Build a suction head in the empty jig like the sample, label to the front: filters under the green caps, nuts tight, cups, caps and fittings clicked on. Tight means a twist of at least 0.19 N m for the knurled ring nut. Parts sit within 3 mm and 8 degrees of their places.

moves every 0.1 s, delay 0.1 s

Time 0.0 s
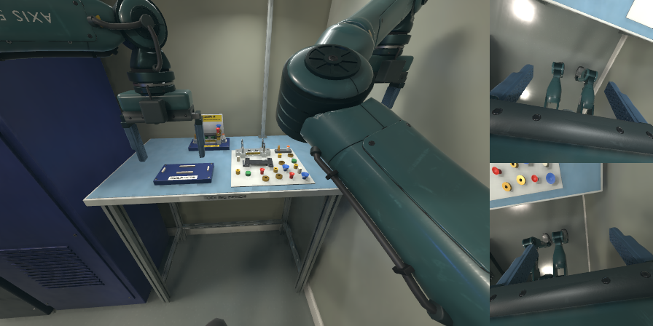C531 R568528349500600499599500513110e522507302 L462543329500600499599500515110e409494276 E492531

hold
L498500497
L495500493
L490500484
L485500475
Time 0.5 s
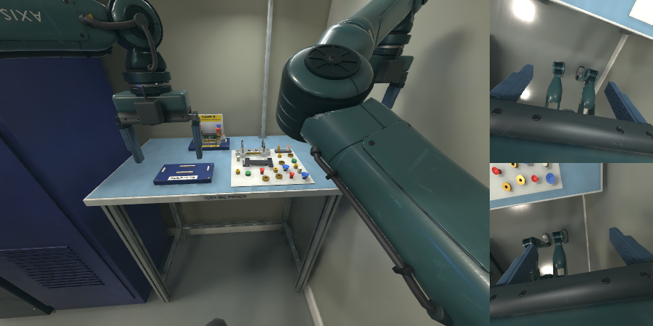C531 R568528349500600499599500513110e521507302 L460543326500600499599500515110e407494275 E492531

L480500467
L476500462e470502470
L475500460e471503467
L475500460
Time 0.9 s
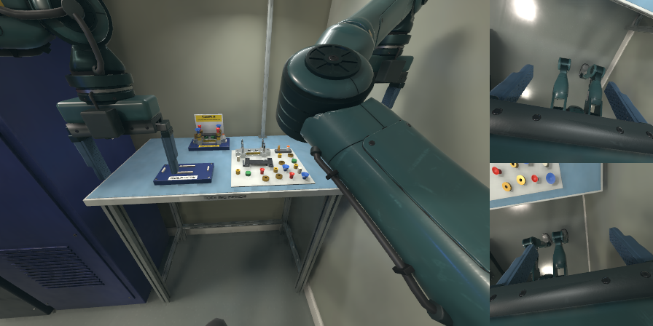C531 R568528349500600499599500513110e522507302 L451543311500600500599500515110e396494265 E492531

L476500462
L478500465
L482500470
L485499476
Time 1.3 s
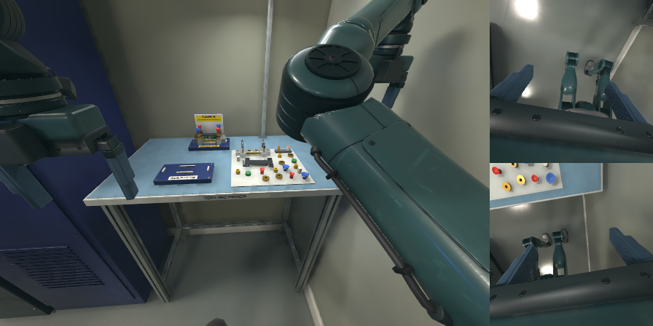C531 R568528349500600499599500513110e522507302 L441543295500600500599500515110e384499251 E492531

L489499484
L494500490e496502490
L497500495
L499500498
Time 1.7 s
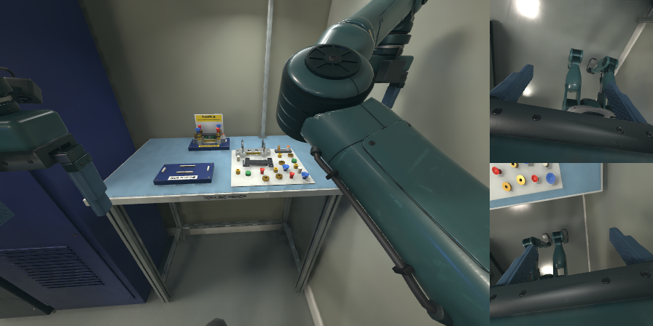C531 R568528349500600499599500513110e522507302 L437543289500600500599500515110e379502245 E492531

hold
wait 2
R500498500 L500498500
R500493500e500493500 L500493500e500493500
R500486500e499485500 L500486500e500485500
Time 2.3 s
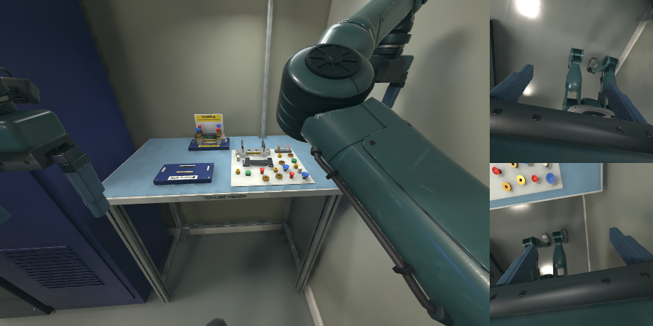C531 R568527349500600499599500514110e522507302 L437542288500600499599500515110e379502244 E492531

R500480500e500480500 L500480500e500480500
R500476500e502478500 L500476500e501479500
R500476500e502479500 L500476500e501479500
R500479500e500480500 L500479500e500480500
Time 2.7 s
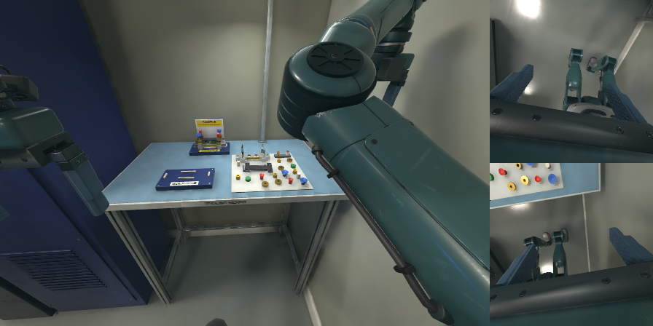C531 R568526349500600499599500514110e522506302 L437541289500600499599500515110e379502244 E492531

R500481500e500480500 L500480500e500480501
R500481500e500480500 L500481500e500480500
R500481500e500480500 L500481500e500480500
R500480500e500480500 L500480500e500480500
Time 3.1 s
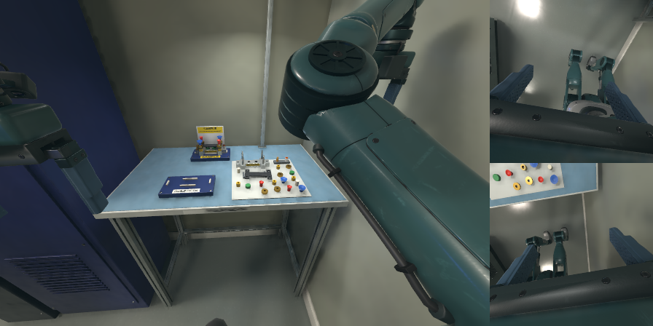C531 R568526349500600499599500513110e522506302 L437541289500600499599500515110e379502244 E492531

R500481500e500481500 L500480500e500480500
R500481500e500481500 L500481500e500480500
R500481500e500481500 L500481500e500481501
R500481500e500480500 L500481500e500481501
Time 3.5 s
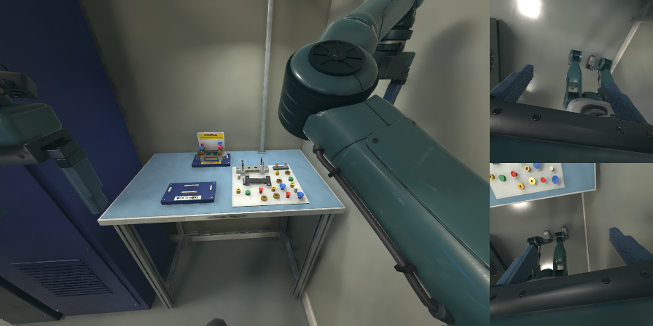C531 R568526349500600499599500513110e522506302 L437541289500600499599500515110e379502244 E492531

R500483500e499482500 L500484500e499481500
R500490500e497487500 L500490500e499485500
hold
hold
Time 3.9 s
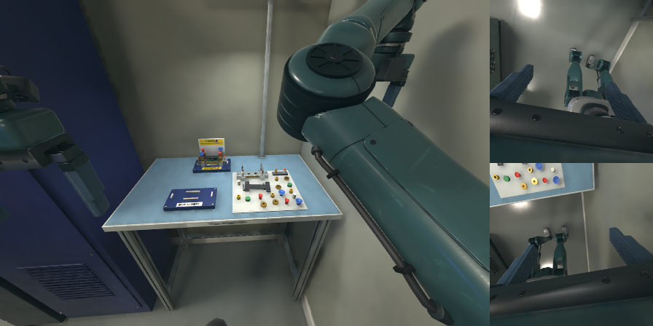C531 R568527349500600500599500513110e522507302 L437543289500600499599500515110e379502244 E492531

hold
hold
hold
B501501501
B507504503
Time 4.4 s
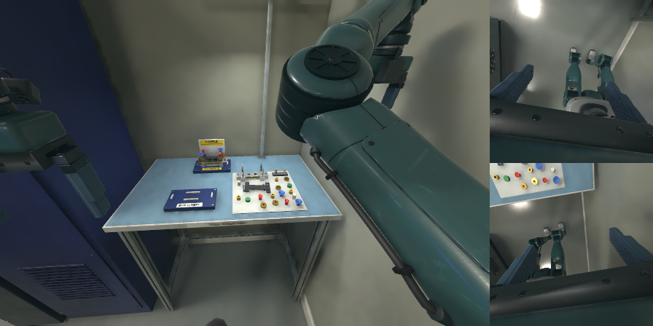C531 R568528349500600500599500513110e521507302 L437543289500600499599500515110e379503244 E492531

B516509508
B526515513
B536520517
B544525520
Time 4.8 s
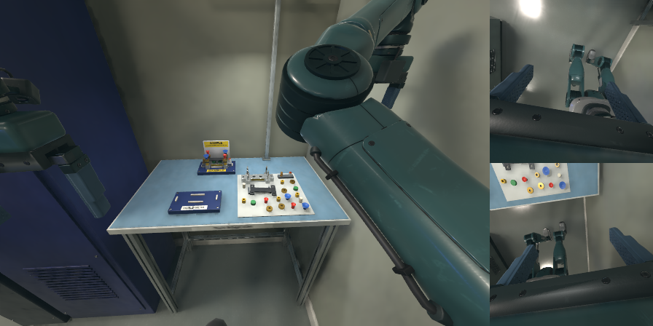C531 R568528349499600500599501513110e521507302 L437543289500600500599500515110e379503244 E492531

B549528523
B552531526
B555532528
B556533527
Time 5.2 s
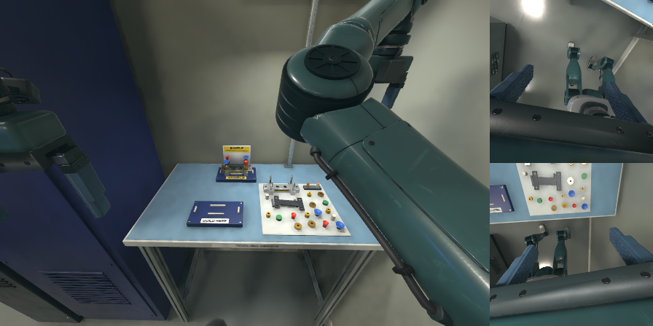C531 R568528349500600500599501513110e521507302 L437543289500600499599500515110e379503244 E492531

B554531526
B550529525
B544526522
B538522519
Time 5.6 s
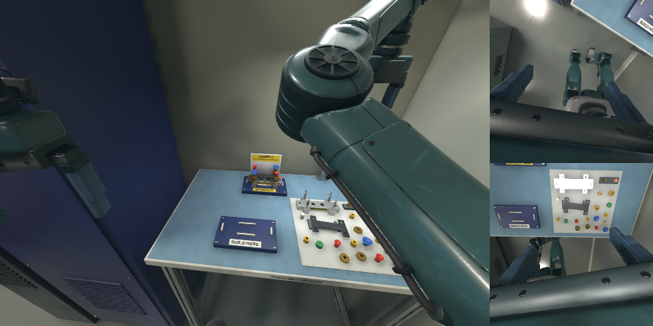C531 R568528349500600499599500513110e522507302 L437543288500600499599500515110e379502244 E492531

B530517515
B521512510
B511506505
hold
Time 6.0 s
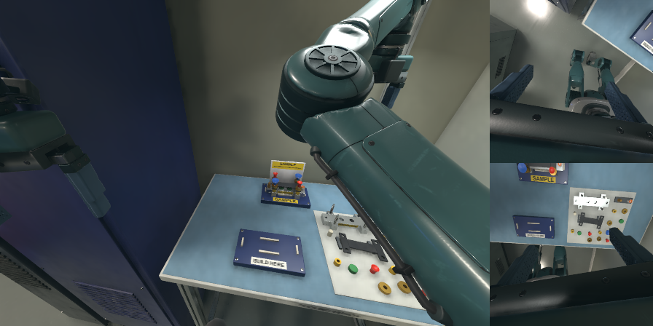C531 R568528349500600499599500513110e522507301 L437543288500600499599500515110e379502243 E492531

hold
hold
hold
hold
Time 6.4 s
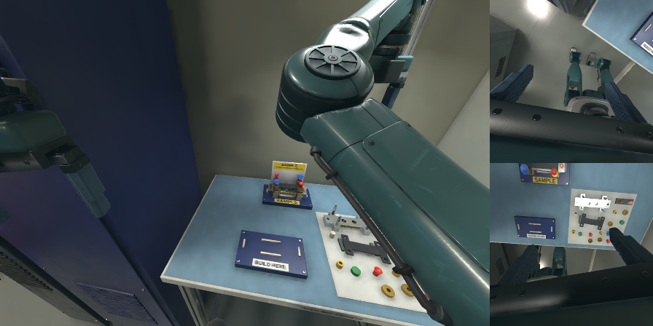C531 R568528349500600500599500513110e521507302 L437543289500600499599500515110e379503244 E492531

E491505
E467518
E437535
E414547
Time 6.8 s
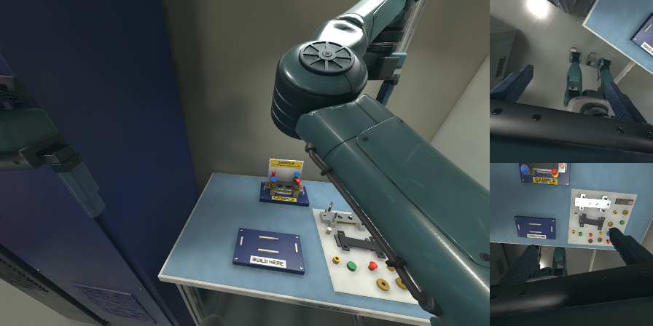C532 R563527352500600500598500518110e518506303 L435542286500600499598500519110e378502239 E489533

E411548
E431537
hold
hold
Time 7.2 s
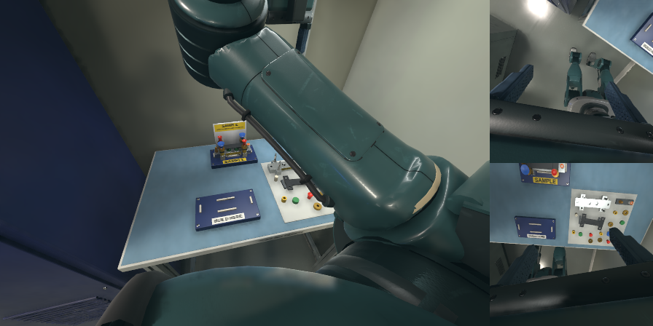C543 R517524368500600499586500551110e492503307 L419538261500600499586500552110e383498198 E469544

hold
hold
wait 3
R501500500
R505502500500499499500
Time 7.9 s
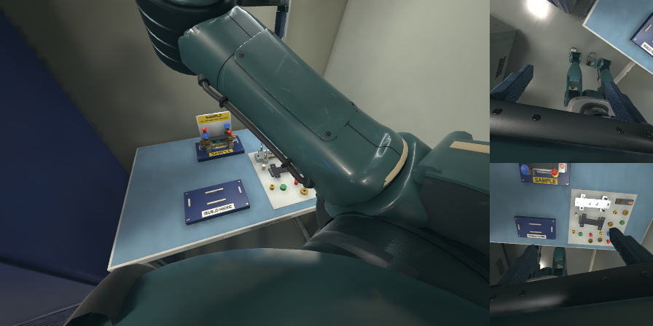C545 R508523369500600499583500556110e487502306 L418538257500600499582500557110e385498191 E466546

R513504501499496496500
R522507501497493494500
R530509500496491493500
R538511498494489491500
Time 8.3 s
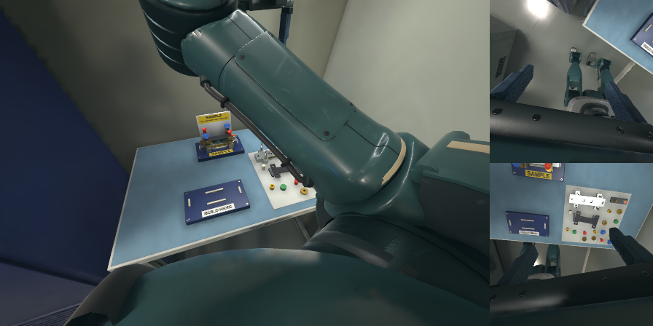C545 R514525369505600498579498561110e488503308 L418538257500600499582500557110e385498191 E466546

R544511495492487489500e504511514
R548511492489485488500e504513515
R549509489486484488500e505513515
R549506485484484489500e506513515
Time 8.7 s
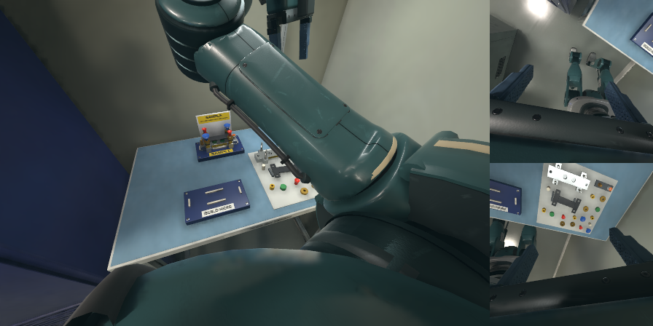C545 R532529367521597488565495576110e490507313 L418538257500600499582500557110e385498191 E466546

R548504481482485491500e506514514
R545501479481486492500e506513514
R541499479480486494500e506513513
R534497479481488496500e506513512
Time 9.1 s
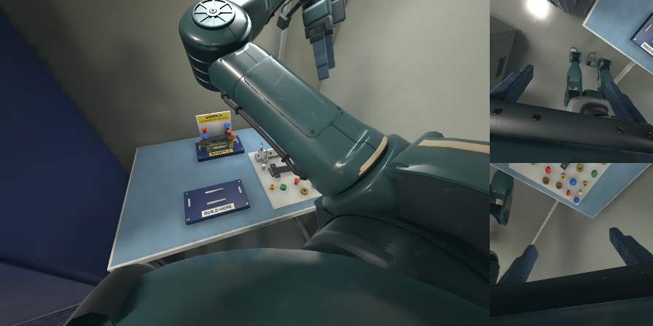C545 R553531359538588471546509588110e492513320 L418538257500600499582500557110e385498191 E466546

R527496481483491497500e505511509
R521495484485493498500e504508507
R515496488489495499500e503506505
R509497493493497499500e502503503
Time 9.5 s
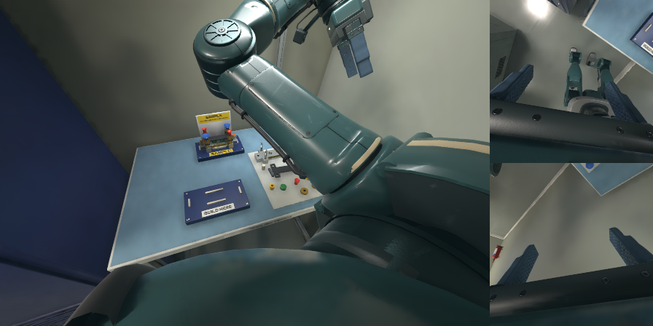C545 R566530351547576456533531589110e495517324 L418538257500600499582500557110e385498191 E466546

R503499497e501502502
R500500499499500500500
hold
R500500500
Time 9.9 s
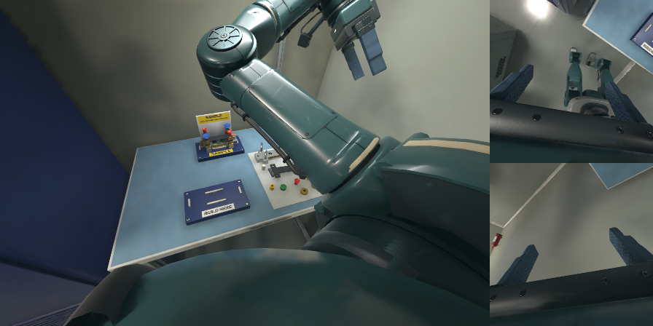C545 R568529349549573452531537587110e495518325 L418538257500600499582500557110e385498191 E466546

hold
R501500500
R505499498499501499500
R511498494496502497500e505508507
R517496489494504496500e509515512
R522493485492506494500e513518515
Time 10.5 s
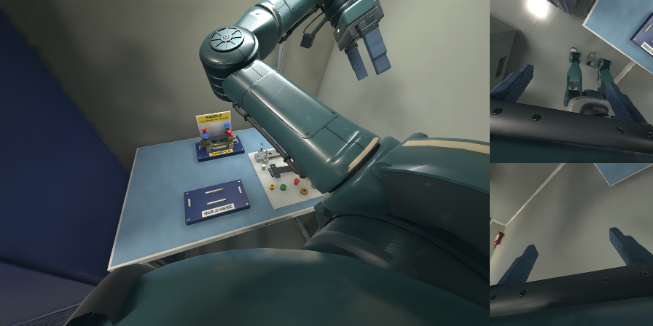C545 R571529348549571449533538586110e496520326 L418538257500600499582500557110e385498191 E466546

R525490481490507492500e516522517
R526485477488509491500e521526519
R525480473486511490500e525530519
R522474469484513488500e531534520
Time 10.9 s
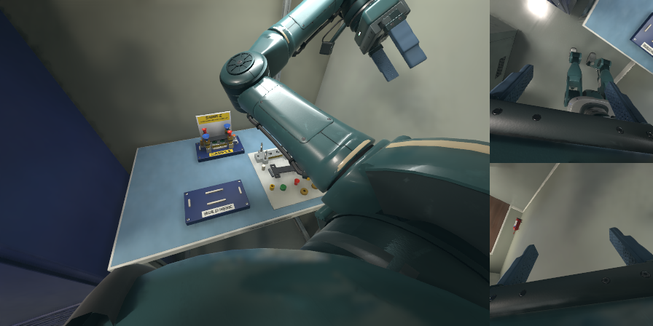C545 R581524340550557434547546575110e504529334 L418538257500600499582500557110e385498191 E466546

R516468467482515486500e536539518
R506464468481517485500e541541515
R494459470481519484500e546542511
R481458474481521483500e552541507
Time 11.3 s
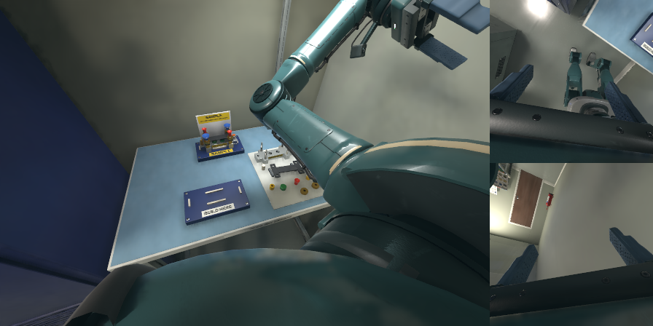C545 R587511326541528413571550549110e519545341 L418538257500600499582500557110e385498191 E466546

R467461480482522482500e555538502
R454466488484523481500e558535496
R443475497485523480500e561528492
R436489505487523479500e562523487
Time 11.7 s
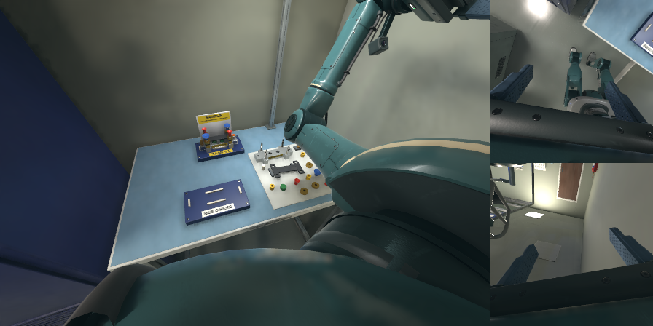C545 R574495317513496401593536511110e543561342 L418538257500600499582500557110e385498191 E466546

R431503511490523477500e562517483
R431518516492522475500e560507481
R437533519495520475500e555501479
R444547519497517476500e551494479
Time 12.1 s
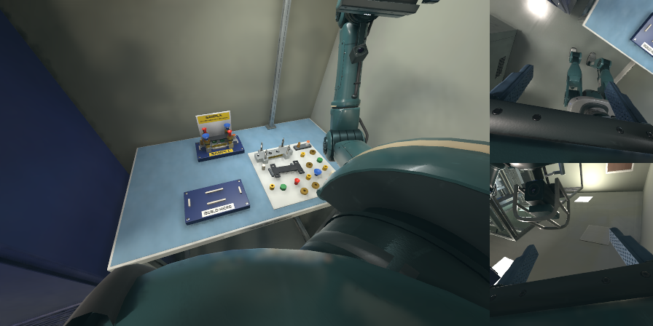C545 R545496321476483404597501476110e569569335 L418538257500600499582500557110e385498191 E466546

R454557517498514476500e546489479
R465562514499511476500e540484480
R477564510500508477500e534480483
R487563506501505479500e529478485
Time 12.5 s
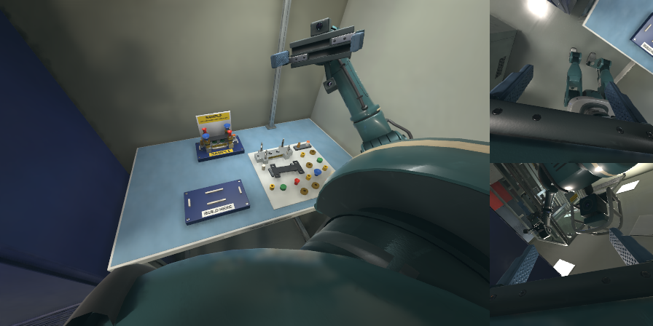C545 R525520328452492412584466457110e589565326 L418538257500600499582500557110e385498191 E466546

R495560502501503481500e524477487
R501552499500502483500e519479489
R505545497500501485500e514481492
R507536497501500488500e510484494
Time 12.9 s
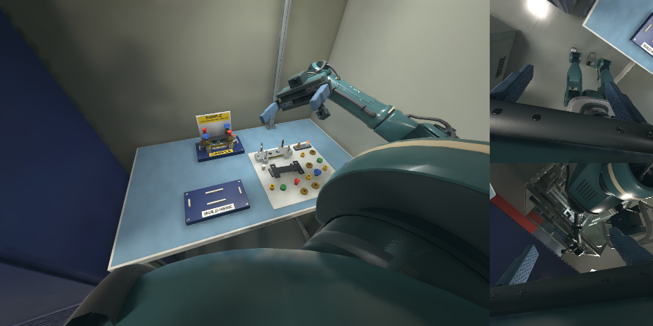C545 R522545329448506415569444454110e600556321 L418538257500600499582500557110e385498191 E466546

R507526497501500491500e507487496
R505517497500500494500e504491498
R503508498500500497500
R501502500
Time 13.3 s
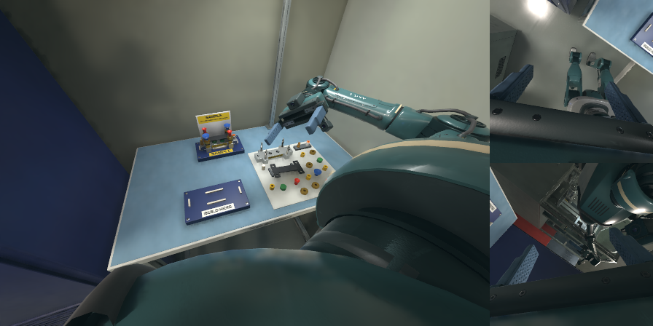C545 R525557328449514415560435454110e603550318 L418538257500600499582500557110e385498191 E466546

hold
hold
hold
R500500500501499500500
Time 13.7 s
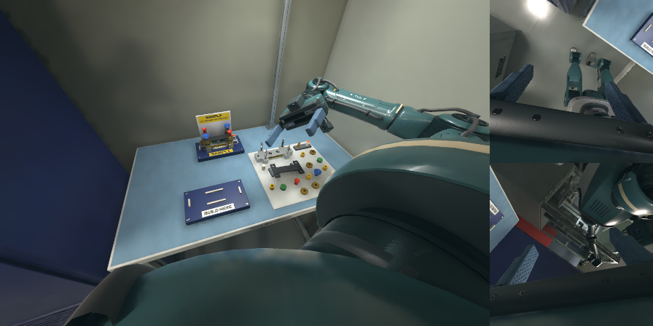C545 R525558328449514415559434453110e603549318 L418538257500600499582500557110e385498191 E466546

R500500499503498501500
R500501497506498502500
R501502496509496502500e501491501
R502502495513494503500e500490502
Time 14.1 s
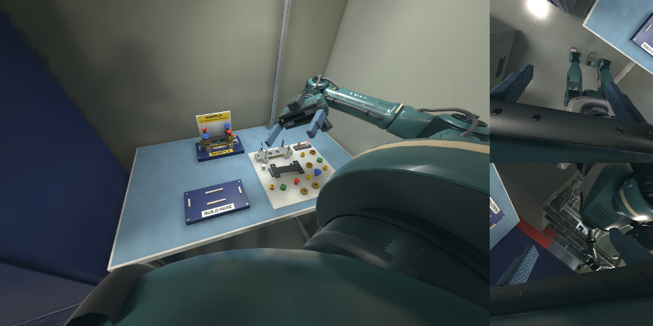C545 R525558327451519415562439451110e603549318 L418538257500600499582500557110e385498191 E466546

R502502495517492504500e500490502
R504504495519491505500e501489501
R506505495521489505500e501491500
R508506497523487506500e503489499
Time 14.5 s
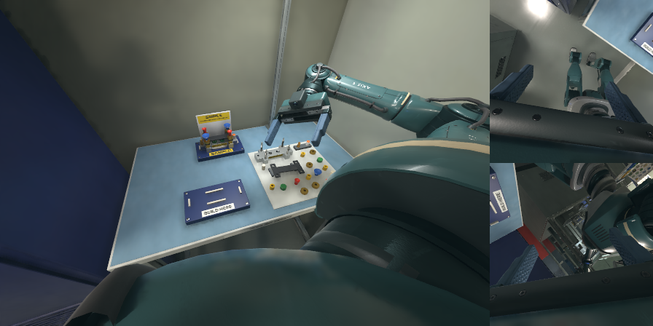C545 R527560325460538417572457446110e603545319 L418538257500600499582500557110e385498191 E466546

R509506499525486506500e503487498
R511506501526485506500e505488496
R513506503526483505500e505489495
R515505505526482505500e505489494
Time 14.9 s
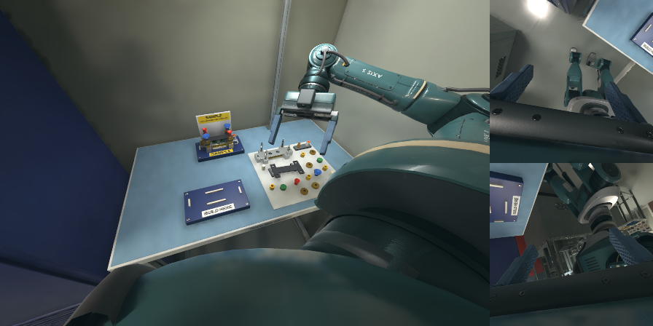C545 R531563325473565429587485453110e605540318 L418538257500600499582500557110e385498191 E466546

R516504507526481504500e506488492
R517503509525481503500e507489491
R517501510523482502500e508490490
R517500511522482501500e508494490
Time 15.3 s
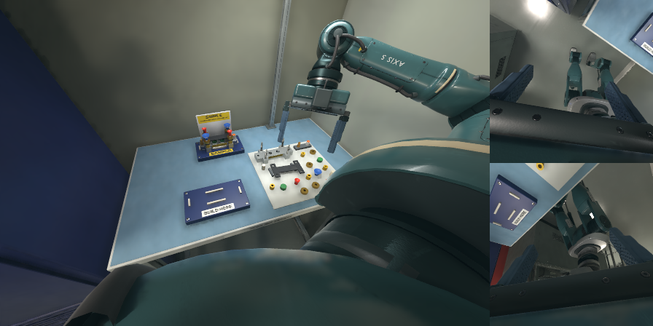C545 R538564328485587453598505479110e607534315 L418537257500600499582500557110e385497191 E466546

R516500511521482500500e507498491
R514499510518484499500e507502492
R513498510516485499500e506504492 Le499500500
R512498509515486499500e505503493
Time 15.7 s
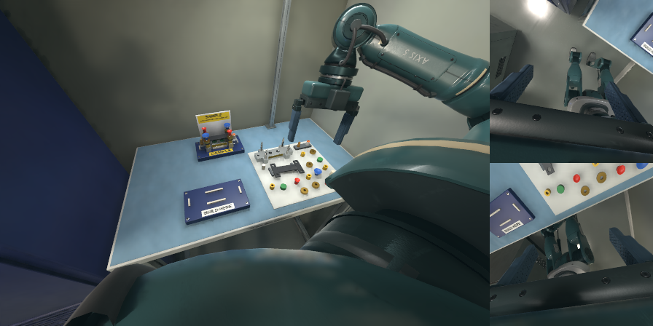C545 R545563333494597478599507507110e611533310 L418537257500600499582500557110e385498191 E466546

R511497508513488498500e505503493
R509498507511491498500e504503494
R507498505508493498500e503503496
R505498504506494499500
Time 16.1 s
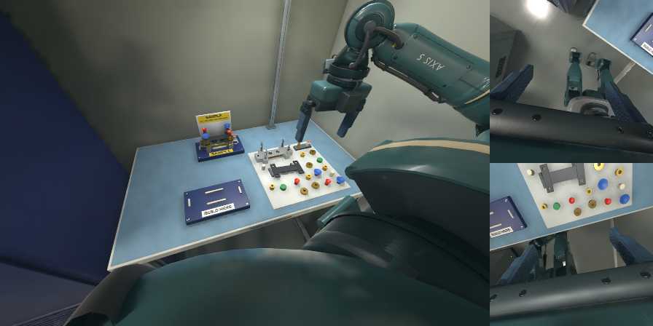C545 R549563336499600496597502525110e613535307 L418538257500600499582500557110e385498192 E466546

R503499503504496499500
hold
hold
R498502503500504500460
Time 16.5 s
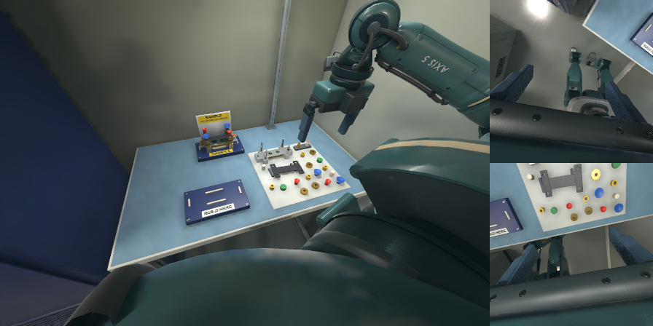C545 R551563337500600500596500530110e613535305 L418538257500600499582500557110e385498191 E466546

R496506507500508500460
R493511514500514500460
R490516521500520501460
R488521527500526501462
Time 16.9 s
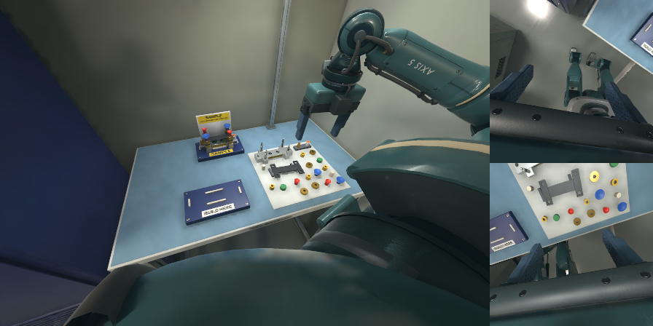C545 R548566342500600500599500513086e612535308 L418538257500600499582500557110e385498192 E466546

R486524531500530500500
R485525532500532500500
R484525532500532501500
R485525531500532501500
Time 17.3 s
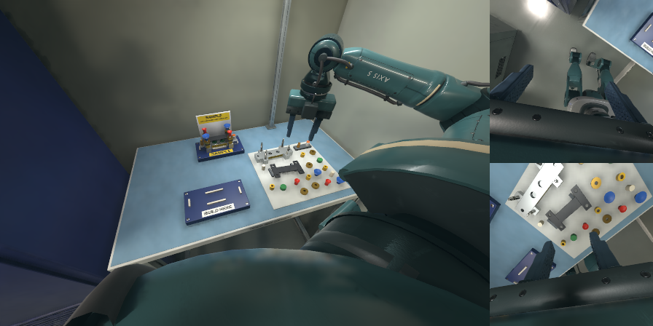C545 R542577355501600500595500468053e606536316 L418538257500600499582500557110e385498191 E466546

R485525531500532500500
R485525532500532500500
R486525531501531500500
R488525526501530500500e483505515
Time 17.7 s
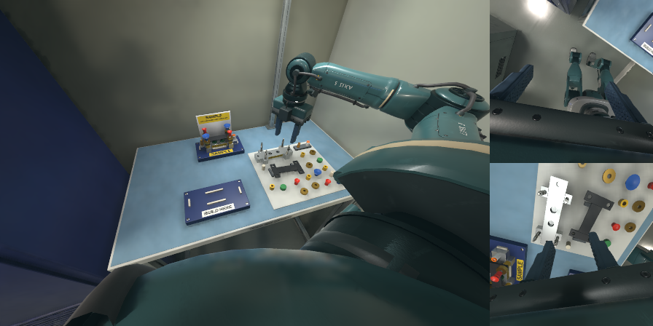C545 R535588369501600500569499427053e598540325 L418538257500600499582500557110e385498191 E466546

R490524520500528500500
R493520515500523501500
R496519509500516501500
R498514505501508500500
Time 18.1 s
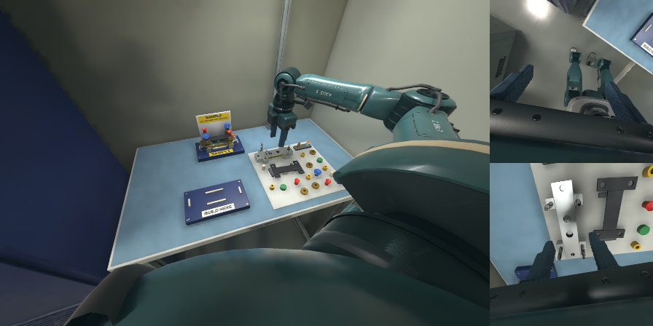C545 R531598377501600499536499407053e591542331 L418538257500600499582500557110e385498191 E466546

R499509501501503500500
R500504500
hold
hold
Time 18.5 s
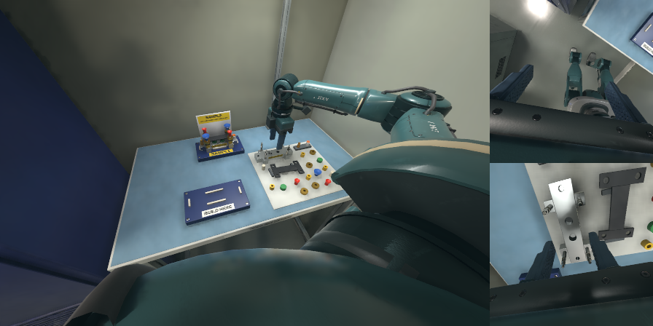C545 R531602377501600500531500405053e590544331 L418538257500600499582500557110e385498192 E466546

hold
R500506500
R500513501499500499500
R499522501499501499500
R500526501
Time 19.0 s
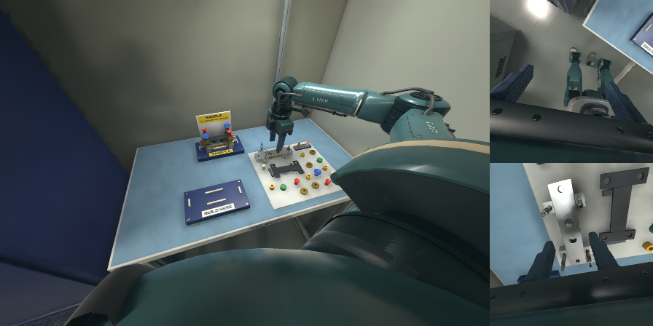C545 R531605378502600500531499405053e590544332 L418538257500600499582500557110e385498192 E466546

R500524501
R500519500
R500513500
R500507500
